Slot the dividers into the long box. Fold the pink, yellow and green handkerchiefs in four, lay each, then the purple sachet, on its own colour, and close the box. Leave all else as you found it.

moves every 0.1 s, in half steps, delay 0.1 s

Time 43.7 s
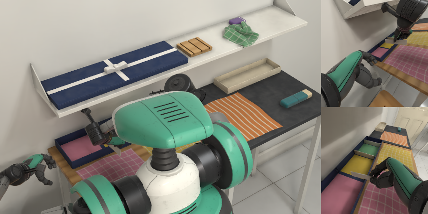C537 R450812610472586543583500555000t515539625i524552626m506554626r490541559l479541554e518738578 L407805552539588526504527404050t515486624i524421625m506421625r490460566l478461559e389751434

R445506594
R459504571504498502500
R470504552
R484502533
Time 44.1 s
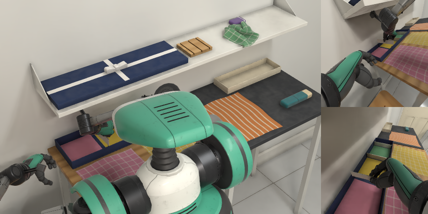C537 R440814624470584544583500556000t515539625i524552626m506554626r490541559l479541554e510744574 L407805552539588526504527404050t515486624i524421625m506421625r490460566l478461559e390751434

R493500520
hold
R502498504502500502500
hold
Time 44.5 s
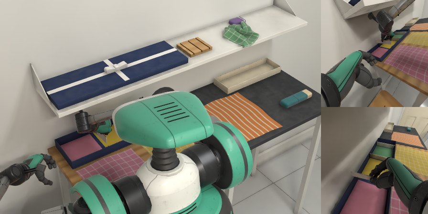C537 R439814627469584545583500556000t515539625i524552626m506554626r490541559l479541554e509745573 L407805552539588526504527404050t515486624i524421625m506421625r490460566l478461559e390751434

hold
hold
R504504500502508502500
R506506500504514506500
R506508498504514506500
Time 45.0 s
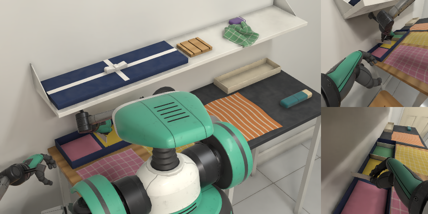C537 R440815627470583548585501552000t515539625i524552626m506554626r490541559l479541554e508746573 L407805552539588526504527404050t515486624i524421625m506421625r490460566l478461559e390751434

R504504500504508504500
hold
R502500500500502500500
hold
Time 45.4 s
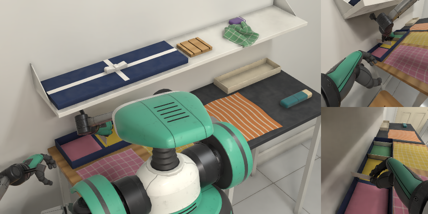C537 R440816627470581550587502549000t515539625i524552626m506554626r490541559l479541554e508747572 L407805552539588526504527404050t515486624i524421625m506421625r490460566l478461559e389751434

hold
R500504498
R502508500498500498500
R504514500
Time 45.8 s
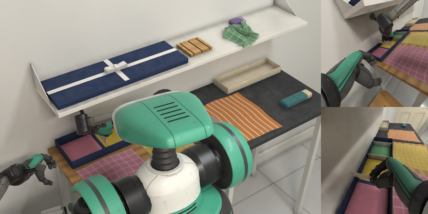C537 R440816627470582550587502548000t515539625i524552626m506554626r490541559l479541554e508748572 L407805552539588526504527404050t515486624i524421625m506421625r490460566l478461559e389751434

R504514500496500498500
R504514500498502500500
R504512500498502500500
R504510498
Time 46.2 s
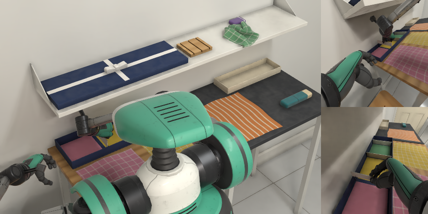C537 R441820627472583548588502548000t515539625i524552626m506554626r490541559l479541554e507749572 L407805552539588526504527404050t515486624i524421625m506421625r490460566l478461559e389751434

R504504496
R502500498500502500500
hold
Rt502506498i499495498m500496498r500501500
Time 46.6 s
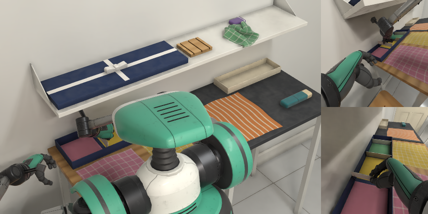C537 R442820627472583548588502547000t515539625i524552626m506554626r490541559l479541554e507750572 L407805552539588526504527404050t515486624i524421625m506421625r490460566l478461559e389751434

hold
hold
R502502498500498500500
R502504498498498500500
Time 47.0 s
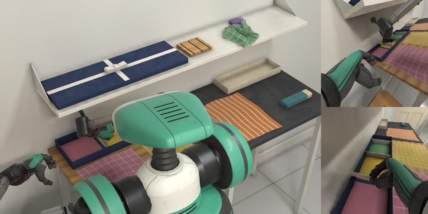C537 R442820627472583548588502547000t516539624i524552626m507554625r490542559l479541554e507750572 L407805552539588526504527404050t515486624i524421625m506421625r490460566l478461559e389751434

R500506502494500498500
R498506504490502495500
R498504502492502493500
R500502502494500496500
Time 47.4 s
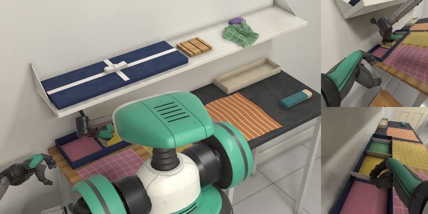C537 R441822627475586544588502547000t516539624i525552626m507554625r490542559l479541554e506751570 L407805552539588526504527404050t515486624i524421625m506421625r490460566l478461559e389751434

R500502500
hold
hold
hold
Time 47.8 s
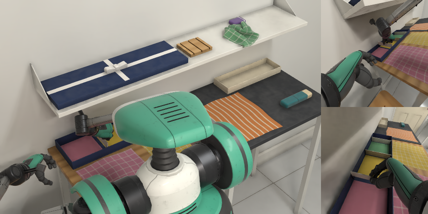C537 R441822627475587543588502547000t516539624i525552626m507554625r490542559l479541554e505752570 L407805552539588526504527404050t515486624i524421625m506421625r490460566l478461559e389751434

R500504500t502512496i498494498m499495497
R500510500t503519493i497491496m499492495r500500499l500500499
R500518500t503521492i497489496m499491495r500501498l500501498
R500522500e496524496
R500524500r500501498l500501498e498528494
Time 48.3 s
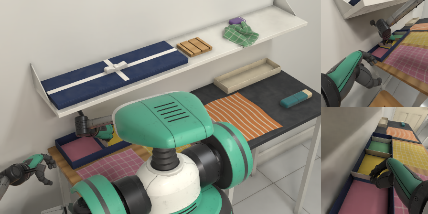C537 R441825627475587543588502547000t516540624i525552626m507553625r490542558l478541552e505754569 L407805552539588526504527404050t515486624i524421625m506421625r490460566l478461559e389752434

R500522500i496489495e498526494
R500512500500500500500e498516496
R500506500t502516494i497492497m499493497e500512498
Rt501505498i499497499m500498499e502508500
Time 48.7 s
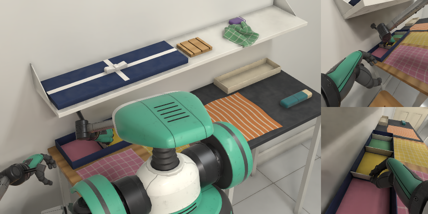C537 R441828627476587543588502547000t516540624i525551626m507553625r490543556l478542551e505758568 L407805552539588526504527404050t515486624i524421625m506421625r490460566l478461559e389752434

Rt500499500i501500500m500501500
Rt500499500i500501500
R500500500t500499500i500502500m500502500
R500500500t500498500i500503500m500503500
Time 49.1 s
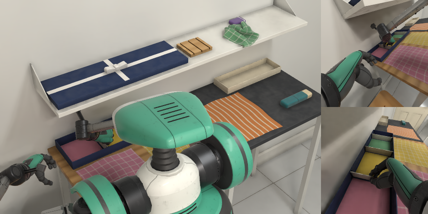C537 R441828627476587543588502547002t516538625i525553626m507555625r490543556l478542551e505759568 L407805552539588526504527404050t515486624i524421625m506421625r490460566l478461559e389752434

Rt500494500i500509500m500506500r500499502l500499501
Rt500493500i499509500m500506500
Rt499496500r500498506l501498505
Rr500499504l501499503
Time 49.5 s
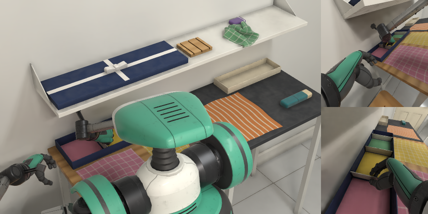C537 R441829627476587543588502547015t516532625i525561626m507561625r490542558l478541552e505759568 L407805552539588526504527404050t515486624i524421625m506421625r490460566l478461559e389752434

R500498500l501498504
R500490498r500500502l500499504
R502480496500498498500e511496511
R505462490498494496500r500500502e524484522
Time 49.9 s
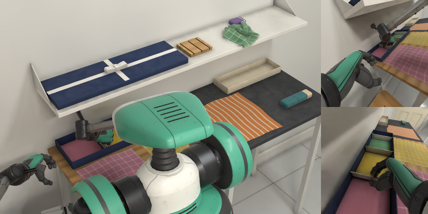C537 R441827627476587543588501547016t515531625i524563626m507562625r490541563l478539558e506758569 L407805552539588526504527404050t515486624i524421625m506421625r490460566l478461559e389752434

R509454483497486492500t500498500i499501500m499502501r500500502l500500501
R517452461495466482500t500492500i499507500m499508501
R525464438494444471500t500487500i500513500m500513500r500500502
R524478420491428465500t500485500i500515500m500515500 L496504498496496504500
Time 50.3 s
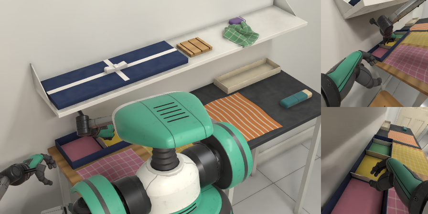C537 R444818619477591535575493566030t515525625i523569626m506569626r490541565l478539559e515750577 L407805552539588526504527404050t515486624i524421625m506421625r490460566l478461559e389752434

R513488411489422463500 L492512493491488507500
R491500403488418467500m500505500 L483524489483476513500
R471508400488416471500 L475534486477468518500
R459514397488414473500 L467540486472460524500
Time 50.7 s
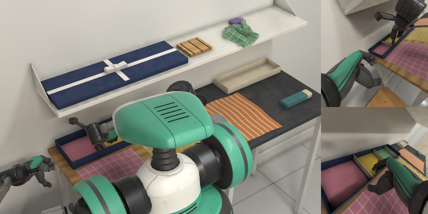C537 R444817599484597518526487596050t515515625i524579626m506579626r490541566l478539559e522742581 L403809550528594521516517403050t515486624i524421625m506421625r490460566l478461559e389750434

R453514396488414475500 L465542485470456526500
R453514396488416477500 L463542485470456526500
R455512400489420479500 L465540485472458526500
R466510421491436483500 L471532490478466522500
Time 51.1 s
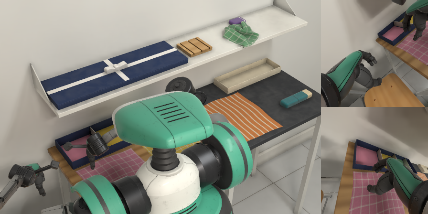C537 R436820581493600505473493596050t515514625i524579626m506579626r490541566l478539559e520740580 L396817547510599509540504408050t515486624i524421625m506421625r490460566l478461559e388751439

R476508446493454487500 L480522493485476515500
R488504473494476494500 L490512495489488507500
hold
hold
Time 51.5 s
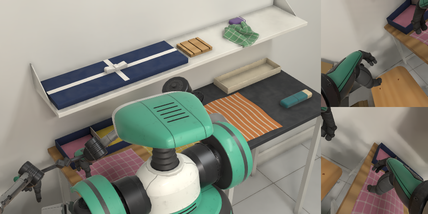C537 R433821571501600501446500584050t515514625i524579626m506579626r490541566l478539559e518739579 L392821545501600500553500415050t515486624i524421625m506421625r490460566l478461559e388752442

hold
B499497500
B498490500
B496479500
